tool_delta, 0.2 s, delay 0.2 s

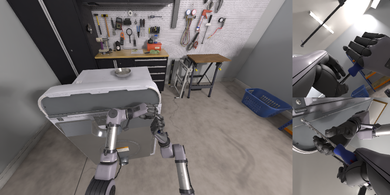R 85 399 326, 32 -89 31, -95 -28 15, 0, tips 23 62 110, 22 42 65, 5 41 64, -11 36 61, -27 36 54. L 51 470 389, 81 56 16, -56 83 -9, 18, tips 15 -31 124, 22 -63 125, 5 -65 125, -12 -65 122, -32 -66 109. Base. Head 0 40. Camera 1385, 0 64 77, 100 0 0

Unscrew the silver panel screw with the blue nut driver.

R500500500t505526477i500500493m500503496r500503496l500499501 L502501500534500499501t500501500i500499500m500501500r500500500l500501500 B500500500
